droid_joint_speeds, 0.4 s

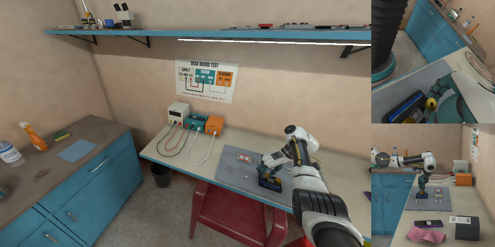R joints 53 26 46 53 -111 -101, 524 -377 58, 0 0 -100, -5 100 0, 19, tips 15 29 124, 23 63 125, 6 63 125, -10 43 56, -22 41 51. Torso joints 412. Base. Camera 85 -2 653, 82 4 -57, 4 -100 0

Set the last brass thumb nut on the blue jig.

[-0.01, 0.00, 0.01, 0.00, 0.00, 0.00, 0.97, 0.000, 0.000, 0.000, 0.000, 0.000, 0.000, 0.000, 0.000, 0.000, 0.000, 0.000, 0.000, 0.000, 0.000, 0.000, 0.000, 0.000, 0.000, 0.000]
